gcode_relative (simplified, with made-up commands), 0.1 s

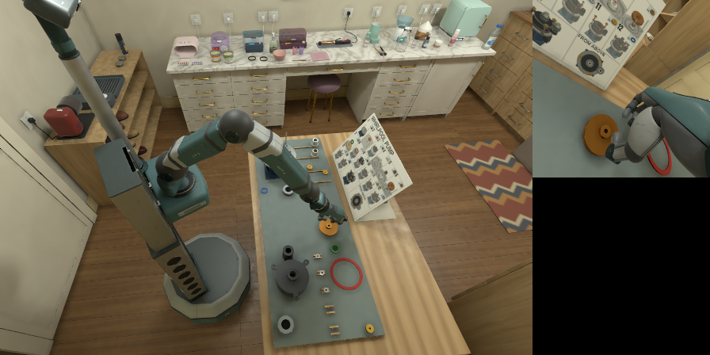R 519 -408 953, 0 1 -100, 73 -69 -1, 20, tips 16 23 106, 17 72 108, 6 44 74. Base. Camera 6 -718 1921, 34 53 -78, 84 -54 0

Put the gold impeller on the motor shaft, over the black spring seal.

G91 G1 X-0.6 Y-0.9 Z-8.0 A0.0 B0.0 C0.0 S20.2
